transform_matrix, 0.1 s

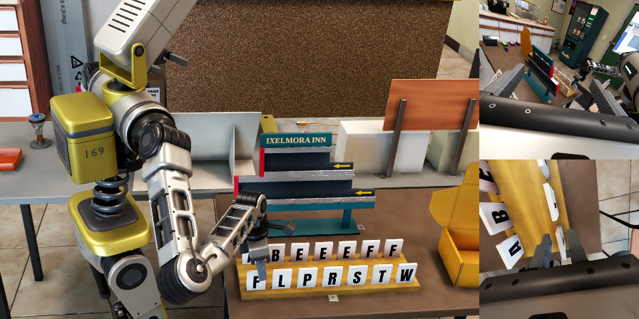R 254 -330 877, 16 -7 -98, -40 -92 0, 28. L 269 241 1222, 38 -92 -7, -92 -39 8, 110. Base. Camera -347 -1195 1804, 45 74 -50, 87 -50 4
right matrix: 0.900 -0.403 0.164 0.254 -0.397 -0.915 -0.072 -0.330 0.179 0.000 -0.984 0.877; gripper: 0.028
left matrix: 0.100 -0.918 0.383 0.269 -0.034 -0.388 -0.921 0.241 0.994 0.079 -0.070 1.222; gripper: 0.110
base: 0.000 0.000 0.000

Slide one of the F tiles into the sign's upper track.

right matrix: 0.900 -0.403 0.166 0.254 -0.396 -0.915 -0.072 -0.329 0.181 -0.001 -0.984 0.868
